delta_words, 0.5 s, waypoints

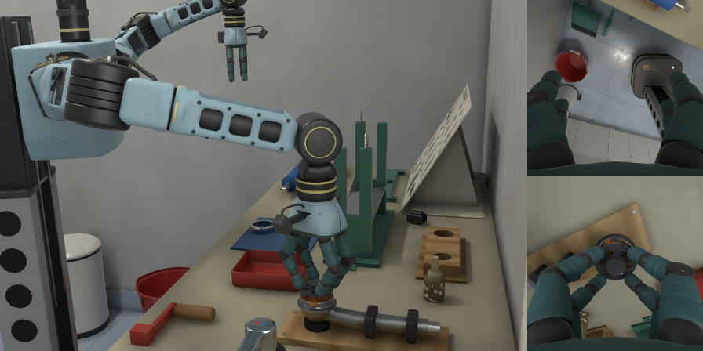R 66 395 834, 0 100 0, -75 0 66, 24, tips 19 -19 131, 19 21 131, -19 19 131, -19 -18 131. L -82 169 1730, 0 100 0, 7 0 -100, 112, tips 19 66 131, 19 -66 131, -19 -66 131, -19 66 131. Base. Camera 485, -1 26 96, 100 4 0

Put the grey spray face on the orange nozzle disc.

R down 9 near 1 tipaway 0 close 15t499509497i500486495m500486495r500514494 L right 0 tipaway 0 B500500500
